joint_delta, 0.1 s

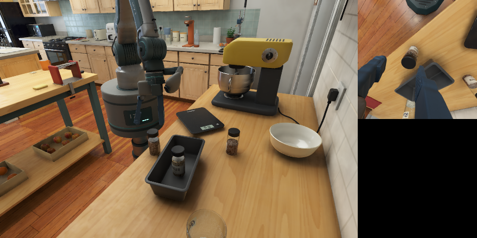R joints -9 18 130 -16 17 32, 487 49 137, 26 -4 -96, 15 99 0, 68. Torso joints 287. Camera 1089 -59 491, -83 25 -50, 31 95 -3

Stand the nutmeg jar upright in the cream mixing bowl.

R500515500486486514500
